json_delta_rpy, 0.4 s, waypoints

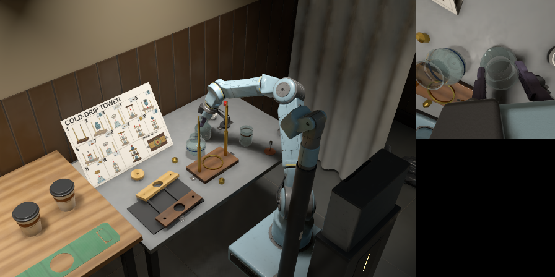R 660 -90 98, 29 24 -93, 64 -77 1, 47. Base. Camera -513 946 1285, 57 -52 -63, -67 -74 0

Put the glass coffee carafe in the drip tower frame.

{"arm": {"position": {"x": -101.6, "y": -58.5, "z": 93.8}, "rotation": {"roll": -0.5, "pitch": 0.6, "yaw": -8.1}, "grip": 0.52}, "base": {"forward": 0.1, "left": -0.2, "turn_left": 0.0}}
